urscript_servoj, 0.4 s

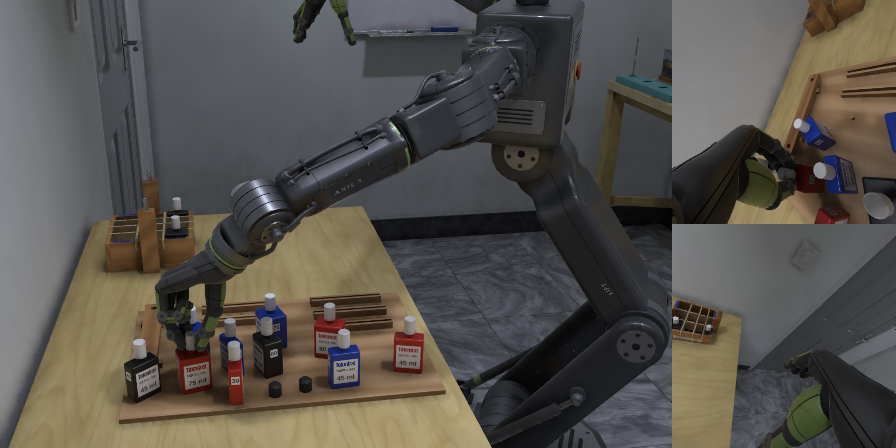R joints 116 10 -80 100 -100 100 -92, 424 52 386, 0 0 -100, 100 0 0, 96, tips 15 -12 123, 21 106 124, 4 106 125, -13 107 122, -28 104 102. L joints 85 93 -111 54 138 -40 -71, 339 754 83, 2 20 -98, -99 10 0, 9, tips 15 -34 124, 24 -58 126, 6 -58 125, -10 -41 64, -21 -39 58. Torso joints 427. Base. Camera -165 1526 611, 33 -87 -37, -93 -36 0
servoj([2.0223, 0.1746, -1.3922, 1.7426, -1.7370, 1.7427, -1.6046]) # right
rq_move(0) # right
set_thumb([0.015, -0.012, 0.123]) # right
set_index([0.021, 0.106, 0.124]) # right
set_middle([0.004, 0.106, 0.125]) # right
set_ring([-0.013, 0.107, 0.122]) # right
set_little([-0.028, 0.104, 0.102]) # right
servoj([1.4847, 1.6266, -1.9383, 0.9425, 2.4079, -0.6997, -1.2461]) # left
rq_move(232) # left
set_thumb([0.015, -0.034, 0.124]) # left
set_index([0.024, -0.058, 0.126]) # left
set_middle([0.006, -0.058, 0.125]) # left
set_ring([-0.010, -0.041, 0.064]) # left
set_little([-0.021, -0.039, 0.058]) # left
set_torso([0.427])
set_base([0.000, 0.000, 0.0000])

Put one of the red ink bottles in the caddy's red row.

servoj([2.0225, 0.1762, -1.3916, 1.7450, -1.7365, 1.7431, -1.6036]) # right
servoj([1.5196, 1.6736, -1.8086, 0.9925, 2.2107, -0.7928, -1.1211]) # left
rq_move(255) # left
set_thumb([0.016, -0.044, 0.121]) # left
set_index([0.023, -0.053, 0.124]) # left
set_middle([0.006, -0.052, 0.123]) # left
set_ring([-0.010, -0.041, 0.060]) # left
set_little([-0.020, -0.039, 0.054]) # left
set_base([0.000, 0.000, -0.0001])
